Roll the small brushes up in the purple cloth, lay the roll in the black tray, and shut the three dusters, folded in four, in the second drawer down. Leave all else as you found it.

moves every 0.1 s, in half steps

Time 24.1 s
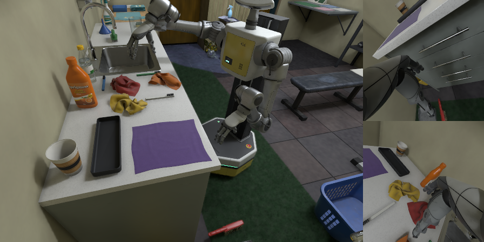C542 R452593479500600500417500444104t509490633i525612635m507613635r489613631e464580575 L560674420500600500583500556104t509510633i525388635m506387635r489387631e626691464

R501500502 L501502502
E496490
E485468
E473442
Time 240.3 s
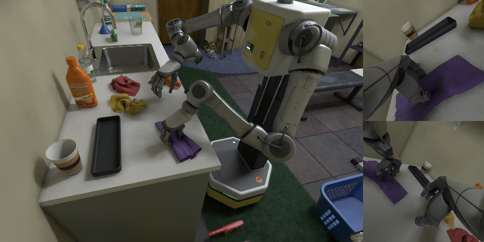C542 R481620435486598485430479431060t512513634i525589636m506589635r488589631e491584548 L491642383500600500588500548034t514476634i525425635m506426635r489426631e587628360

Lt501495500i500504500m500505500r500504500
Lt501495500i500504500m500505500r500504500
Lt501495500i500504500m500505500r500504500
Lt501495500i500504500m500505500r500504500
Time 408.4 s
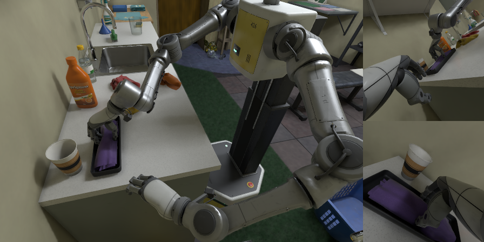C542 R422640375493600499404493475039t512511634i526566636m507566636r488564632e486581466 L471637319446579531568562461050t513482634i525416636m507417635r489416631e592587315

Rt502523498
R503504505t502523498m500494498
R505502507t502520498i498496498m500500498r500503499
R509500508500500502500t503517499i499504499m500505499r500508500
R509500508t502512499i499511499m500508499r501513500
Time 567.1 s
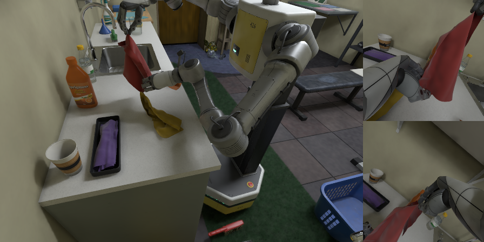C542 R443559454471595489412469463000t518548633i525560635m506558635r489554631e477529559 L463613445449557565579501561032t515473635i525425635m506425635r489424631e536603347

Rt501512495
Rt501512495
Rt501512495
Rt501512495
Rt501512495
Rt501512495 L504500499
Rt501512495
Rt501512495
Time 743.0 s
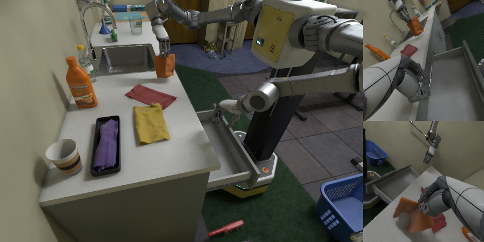C542 R476605511501600498539498408000t518547632i525561635m507559634r489557632e519581594 L547633398496600504568506427030t515473634i525427635m506426635r489426631e631538343

Rt501513495
Rt501513495
Rt501513495i498488496m500496499
Rt501513495
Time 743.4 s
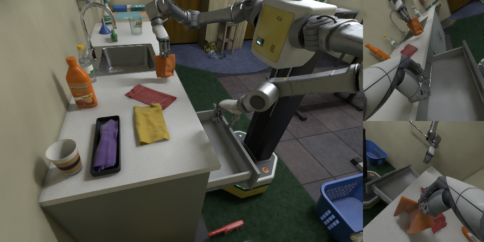C542 R476605511501600498539498408000t518547633i525561635m507560634r489556632e519581594 L547633398496600504568506427030t515473634i525427635m506426635r489426631e631538343

Rt501514494r500499500
Rt501515494i498488496m499496498
Rt501515494
Rt501515494
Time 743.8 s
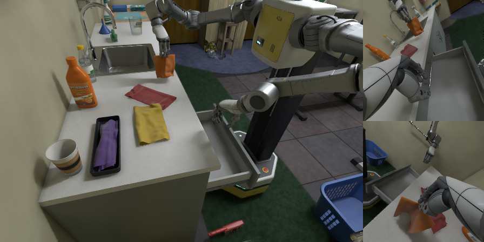C542 R476605511501600498539498408000t518547633i525561636m506559634r489555632e519581594 L547633398496600504568506427030t515473634i525427635m506426635r489426631e631538343

Rt501515494i498488495m500496498r500499500
Rt501515493
Rt501515493
Rt501515493
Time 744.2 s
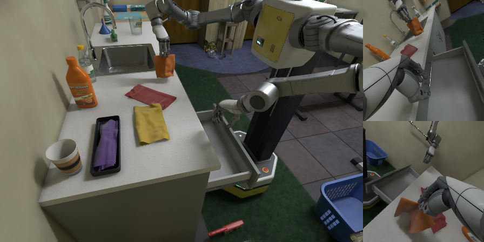C542 R476605511501600498539498408000t518547633i525560636m506558634r489554632e519581594 L547633398496600504568506427030t515473634i525427635m506426635r489426631e631538343

Rt501515494
Rt501515494
Rt501515494
Rt501515494
Rt501515494
Rt501515494
Rt501515494
Rt501515494
Rt501515494
Rt501515494
Rt501515494
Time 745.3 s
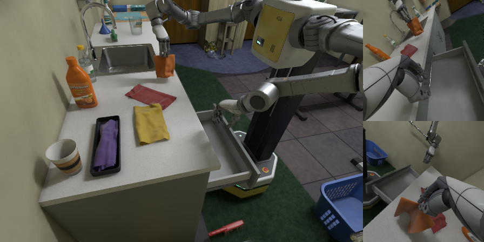C542 R476605511501600498539498408000t518547633i525560636m506558634r489554632e519581594 L547633398496600504568506427030t515473634i525427635m506426635r489426631e631538343

R509500498t501515494
R523498488500502500500t501515493
R541496477500504500500t501515493
R557496468502506500500t501515494
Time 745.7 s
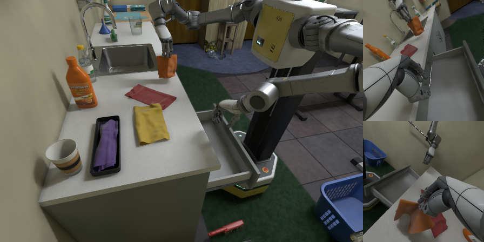C542 R481604507501600499537499407000t518547633i525560636m506558634r489554632e520581595 L547633398496600504568505427030t515473634i525427635m506426635r489426631e631538343

R566496462502506500500t501515494
R569494458500506500500t501515494
R569494456500506500500t501515494
R569494458500506500500t501515494
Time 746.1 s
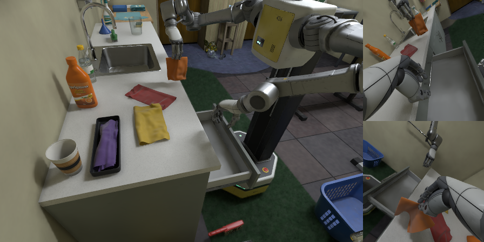C542 R495603498500600500532500405000t518547633i525560636m506558634r489554632e520583595 L547633398496600504568506427030t515473634i525427635m506426635r489426631e631538343

R569496458500506500500t501515494
R571500459500506500500t501515494
R569506460498508500500t501515494
R567514460498510500500t501515494
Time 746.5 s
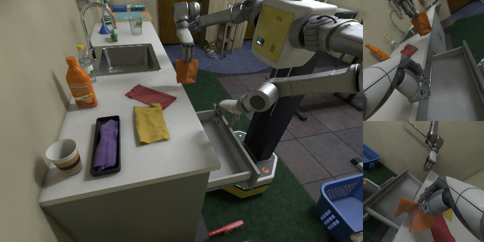C542 R509603489500600500527501404000t518547633i525560636m506558634r489554632e519585592 L547633398496600504568506427030t515473634i525427635m506426635r489426631e631538343

R566522462498512500500t501515493
R566526462498512500500t501515493
R566528464500514500500t501515494
R564528463500514500500t501515494
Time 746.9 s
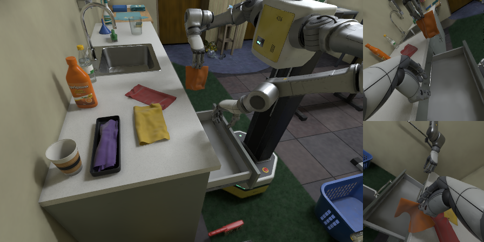C542 R523608481500600501518501402000t518547633i525560636m506558634r489554632e520592586 L547633398496600504568506427030t515473634i525427635m506426635r489426631e631538343

R559530469498514500500t501515494
R552536475500518500500t501515494
R540542485500522500500t501515494
R530548493500528500500t501515494
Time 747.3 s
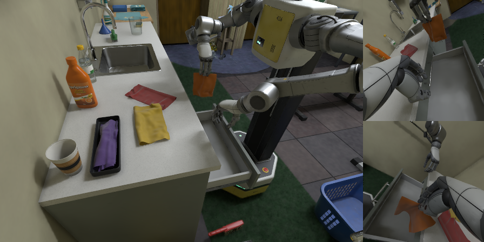C542 R532616476500600501503501400000t518547633i526560636m506558634r489554632e522600581 L547633398496600504568506427030t515473634i525427635m506426635r489426631e631538343

R522552500502530500500t501515494
R520554502502532500500t501515494
R516554503502532500500t501515494
R516554503502532498500t501515494
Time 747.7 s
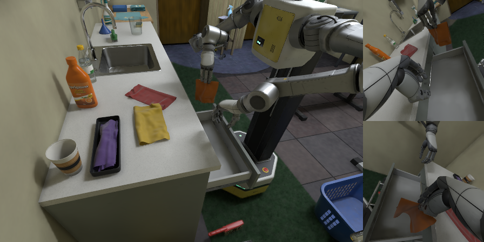C542 R536627476501600502480503402000t518547633i526560636m506558634r489554632e529612579 L547633398496600504568506427030t515473634i525427635m506426635r489426631e631538343

R518554503502532498500t501515494
R518556503504532501500t501515493
R517556505504532501500t501515493
R515556505504532501500t501515494
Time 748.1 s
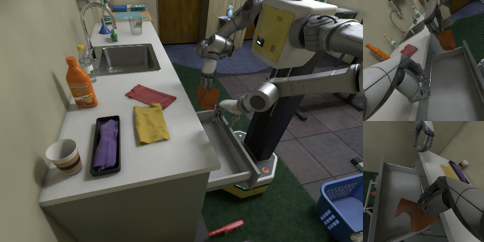C542 R539638476503600504458505410000t518547633i526560635m506558634r489554632e538622577 L547633398496600504568506427030t515473634i525427635m506426635r489426631e631538343

R516554503502532500500t501515494
R516554503502532500500t501515494
R517556505504532501500t501515494
R519556506504530499500t501515494
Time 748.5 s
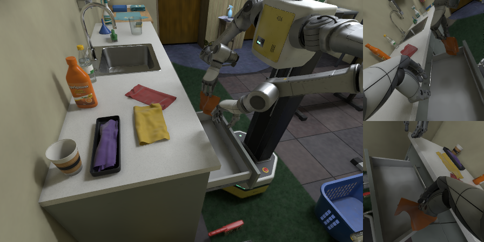C542 R543649477505600505438507422000t518547633i526560636m506558634r489554632e549632575 L547633398496600504568506427030t515473634i525427635m506426635r489426631e630538343

R519558508502532498500t501515494
R517560507503532496500t501515494
R519560510503532496500t501515494
R519560510505530497500t501515494
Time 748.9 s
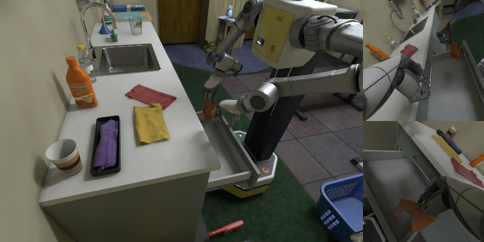C542 R546661478509599506422511438000t518547633i526560636m506558634r489554632e560639574 L547633398496600504568506427030t515473634i525427635m506426635r489426631e630538343

R520562510505532497500t501515494
R519560510503532496500t501515493
R519560510503532496500t501515493e547520491
R519560510503530494500t501515494e543518490
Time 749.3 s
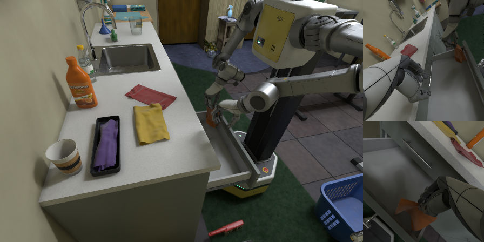C542 R550673480514599506410515458000t518547633i526560635m506558634r489554632e572644573 L547633398496600504568506427030t515473634i525427635m506426635r489426631e630538343

R517554509503528496500t501515494e539516489
R513542507502522498500t501515494
R509526506502514498500t501515494
R506512503t501515494
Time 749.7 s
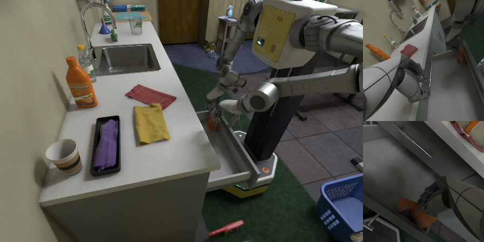C542 R553681481517598506406518471000t518547633i526560635m506558634r489554632e579647571 L547633398496600504568506427030t515473634i525427635m506426635r489426631e630538343

Rt501515494
Rt501515494
Rt501515494
Rt501515494
Rt501515493
R500502502t501515493
R496506501t501515494
R488510498t501515494
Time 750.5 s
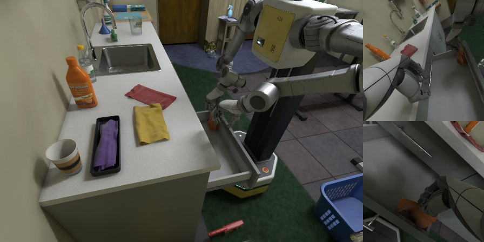C542 R552681480517598506406517471000t518547633i526560635m506558634r489554632e579647571 L547633398496600504568506427030t515473634i525427635m506426635r489426631e630538343

R478514496t501515494
R473518495498502498500t501515494
R469520492t501515494
R469522492t501515494
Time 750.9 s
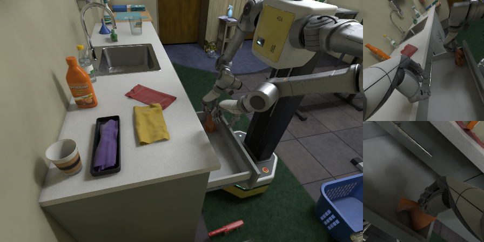C542 R547684479518598505406519472000t518547633i526560636m506558634r489554632e577647570 L547633398496600504568506427030t515473634i525427635m506426635r489426631e630538343

R469522492500500500500t501515494
R469522494t501515494e475492493
R469524494t501515494
R468524496500500500500t501515493
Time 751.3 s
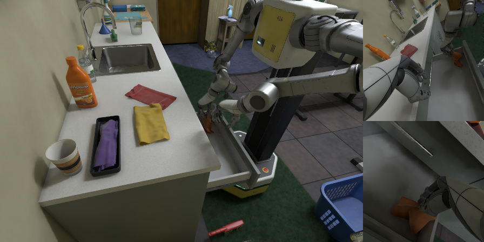C542 R540689477518598506406519472000t518547633i526560636m506558634r489554632e573645568 L547633398496600504568506427030t515473634i525427635m506426635r489426631e630538343

R471524494t501515493
R471524494498500500500t501515494
R471524494t501515494
R469524494t501515494
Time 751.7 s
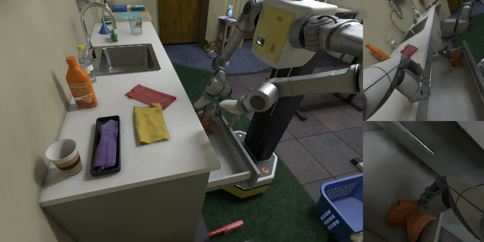C542 R534694475519598505406520472000t518547633i526560635m506558634r489554632e570645566 L547633398496600504568506427030t515473634i525427635m506426635r489426631e630538343

R469524494500500500500t501515494
R471524492t501515494
R473526493t501515494
R474528495t501515494
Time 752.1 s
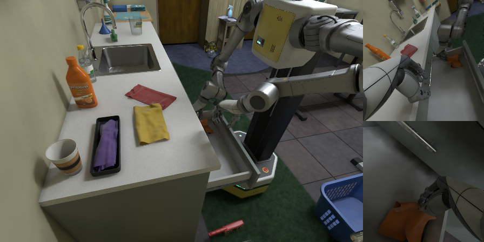C542 R527699473520598506406520472000t518547633i526560636m506558634r489554632e567644563 L547633398496600504568506427030t515473634i525427635m506426635r489426631e630538343

R474528495t501515494
R474528495t501515493
R474530495t501515493e480494488
R474530495t501515494e480492486
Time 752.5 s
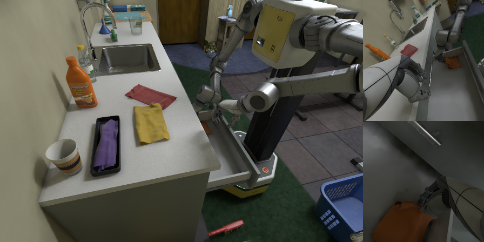C542 R522705472519598506406520472000t518547633i526560635m506558634r489554632e564643560 L547633398496600504568506427030t515473634i525427635m506426635r489426631e630538343

R478524496t501515494
R484518497t501515494
R492512500t501515494
Rt501515494
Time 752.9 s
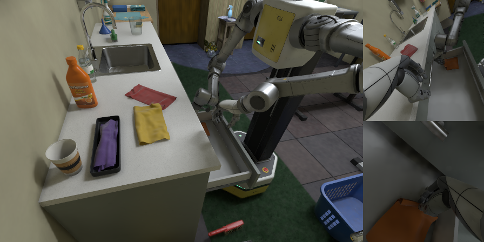C542 R518709471519598506406520472000t518547633i526560635m506558634r489554632e563642558 L547633398496600504568506427030t515473634i525427635m506426635r489426631e630538343

Rt501515494
Rt501515494
Rt501515494
Rt501515494
R500506502498500508500t501510496i498491497m500498499r500502500
R498510502495500517500t499499499i499498498m500503500r500507500
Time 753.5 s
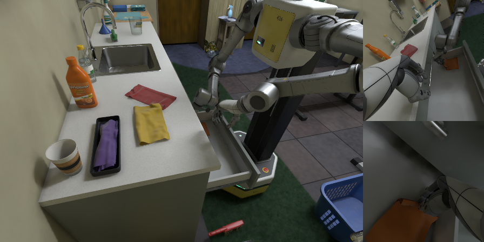C542 R518709471517598505406518472000t518547633i526560636m506558634r489555632e563643559 L547633398496600504568506427030t515473634i525427635m506426635r489426631e630538343

R498510502495500515500t498490501i499504500m500507501r500511500
Rt498488501i499506500m500507501r500508499
Rt498489502r500506500
Rt499495501
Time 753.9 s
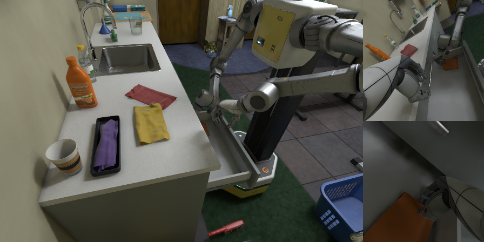C542 R517710471511599503405511471014t516536634i524566635m506566635r489565631e565643559 L547633398496600504568506427030t515473634i525427635m506426635r489426631e630538343

Rt500499500
hold
hold
hold
hold
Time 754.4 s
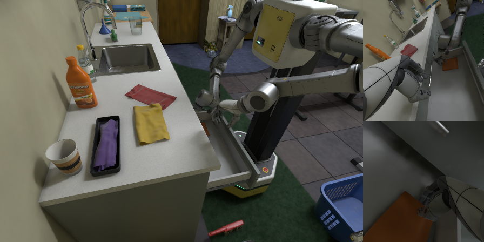C542 R517710471511599503405511471015t516535634i524566636m506566635r489566631e565643559 L547633398496600504568506427030t515473634i525427635m506426635r489426631e630538343

R500502500499500504500
R496502499497500507500
R492502500496500511500
R490502500495500515500
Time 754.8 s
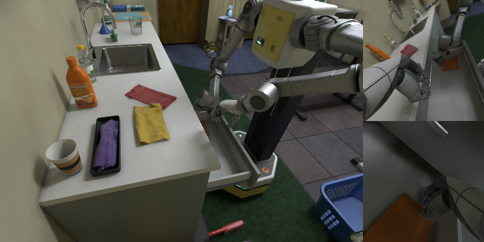C542 R515710471505600501404505471015t516535634i524566636m506566635r489566631e566644560 L547633398496600504568506427030t515473634i525427635m506426635r489426631e630538343

R490504498495500515500
R490504498495500515500
R490504500495500513500
R494502499496500509500
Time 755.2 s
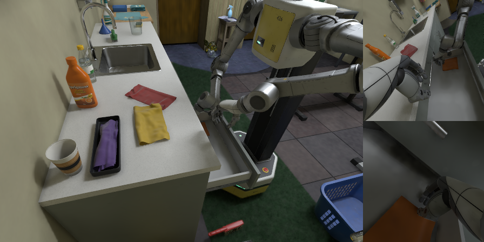C542 R513711470495600498404494471015t516535634i524566636m506566635r489566631e568645560 L547633398496600504568506427030t515473634i525427635m506426635r489426631e630538343

hold
R500502502500500502500
hold
hold
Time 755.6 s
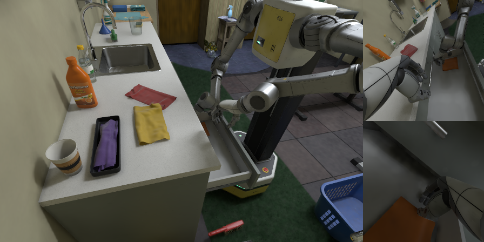C542 R512711470493600498404493471015t516535634i524566636m506566635r489566631e568645560 L547633398496600504568506427030t515473634i525427635m506426635r489426631e630538343

R504484503
R507466503
R515448505e492496521
R523438508500496500500e491494527
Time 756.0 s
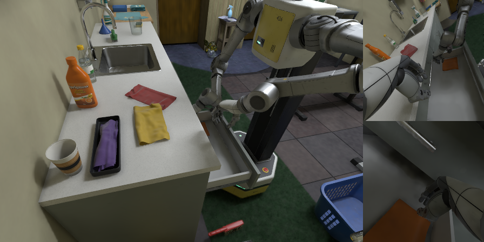C542 R514703470493600498405493471015t516535634i524566636m506566635r489566631e568644563 L547633398496600504568506427030t515473634i525427635m506426635r489426631e630538343

R534434515500492500500e494494533
R543436518500488498500
R549440520503486496500
R549440520503486496500t500498500i500502500m500502500r500502500
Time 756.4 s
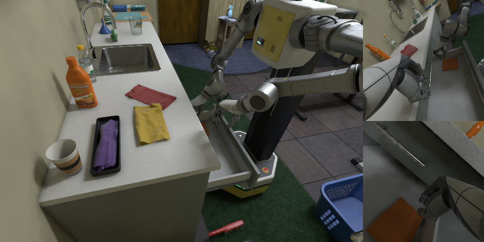C542 R523689474494600498407494463015t516535634i524566636m506566635r489566631e568643570 L547633398496600504568506427030t515473634i525427635m506426635r489426631e630538343

R543438522503484496500t499495500i500505500m500506500r500506500
R534436523503480496500t499492500i500508500m500509500r500509500e477480536
R524432523503474496500t499493500i500507500e460472537
R516426523503472496500e452466536
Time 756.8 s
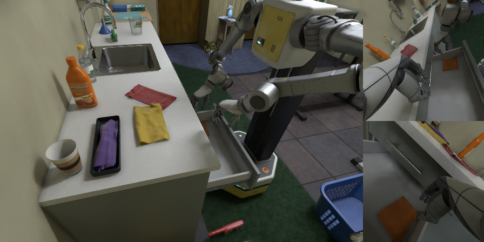C542 R529675478496600498414496449032t515527634i524575635m506575635r489575631e565640578 L547633398496600504568506427030t515473634i525427635m506426635r489426631e630538343

R510424522503470496500
R508422522503468496500
R508422522503468496500
R508424522500470498500
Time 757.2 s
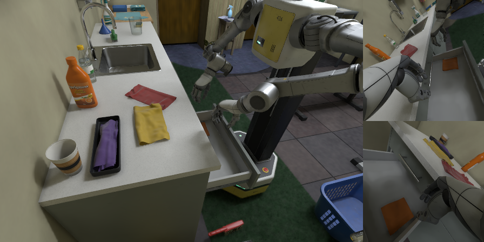C542 R531658482498600499427498431033t515526634i524575635m506575635r489576631e555632585 L547633398496600504568506427030t515473634i525427635m506426635r489426631e630538343

R506438520500476498500e448454525
R505456515500482498500
R502476509502490498500
R501492504500496498500
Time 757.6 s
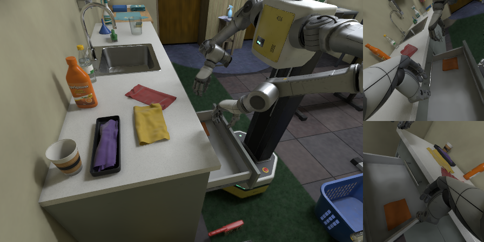C542 R532650485499600500435499424033t515526634i524575635m506575635r489576631e548626589 L547633398496600504568506427030t515473634i525427635m506426635r489426631e630538343

hold
hold
R495488503502494498500 L486496511500504500500t500502500i499498500m500498500r499498500
R487472504504486499500 L467490522500506500500
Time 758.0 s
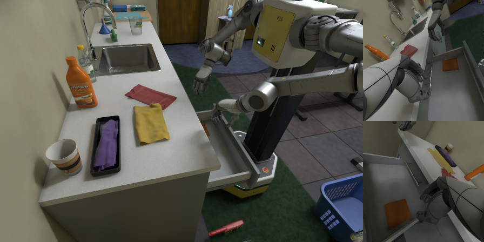C542 R531648485500600501438501422033t515526634i524575635m506575635r489576631e547624590 L545632399496600504567506426032t515474634i525426635m506425635r489425631e629538343

R479454504507478497500 L443482534498510498500
R473442505509474494500 L427476541498512498500
R470436507509470494500 L420472544498512500500
R470434507509470494500 L422472544498512500500
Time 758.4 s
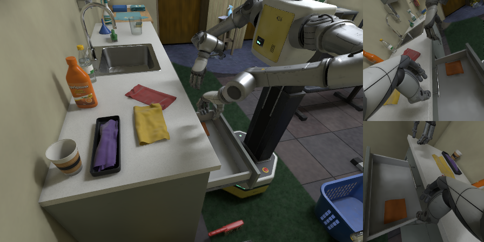C542 R525637486502600507454508411033t515526634i524575635m506575635r489576631e534612590 L530627407498600504560504420034t514475634i524425635m506424635r488424631e615540344

R470436508509470494500 L424474545498514500500
R468442510509472494500 L422478544498514500500
R460454517502486498500 L421486542498514502500e410506532
R453466524496502501500 L417494541500514502500e412508536
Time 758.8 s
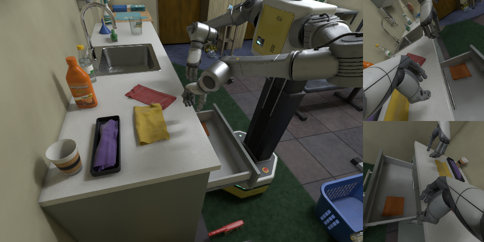C542 R518625488503599512467512406033t515526634i524575635m506575635r489576631e524597591 L513624415499600503552503414034t514475634i524425635m506424635r488424631e597541349

R449478531491510502500 L417500541500516502500
R447484533491514504500 L417502539498516502500
R445488534491514504500 L417504539498514500500
R445488532491514504500 L418504537500514500500
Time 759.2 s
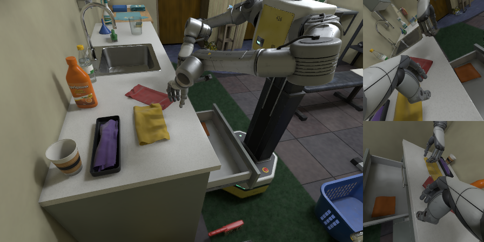C542 R506622495502600506459506409033t515526634i524575635m506575635r489576631e527593599 L495624423500600503542502409034t514475634i524425635m506424635r488424631e579546358

R445488532491514504500 L418506537500516502500
R445490532491514504500 L418506537498516502500
R447490533491514504500 L415504539498516502500e420526578
R447488533491514506500 L419504537498514502500e425522583
